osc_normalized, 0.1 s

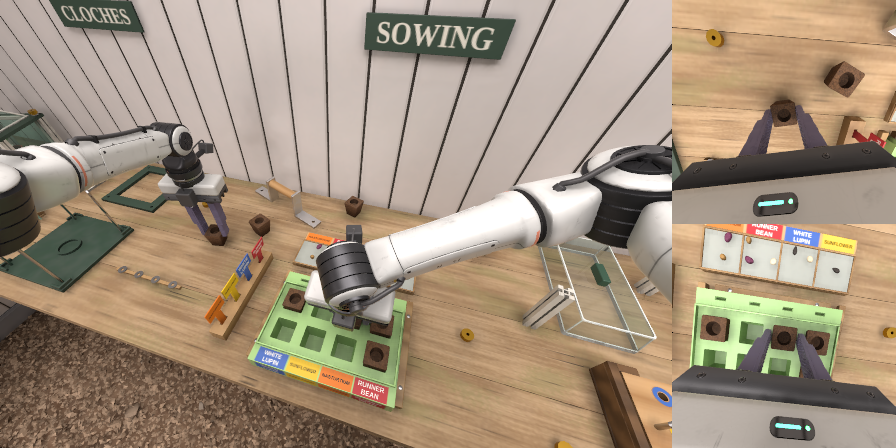R 388 -33 54, 26 -8 -96, -28 -96 0, 48. L 625 321 48, 0 0 -100, -8 -100 0, 43. Base. Head 0 46. Camera 151 0 561, 69 0 -72, 0 -100 0

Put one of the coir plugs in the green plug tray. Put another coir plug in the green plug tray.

[0.005, -0.001, 0.020, 0.028, 0.111, 0.000, 0.25, 0.000, 0.000, 0.000, 0.000, 0.000, 0.000, 0.40, 0.000, 0.000, 0.000, 0.000, 0.000]
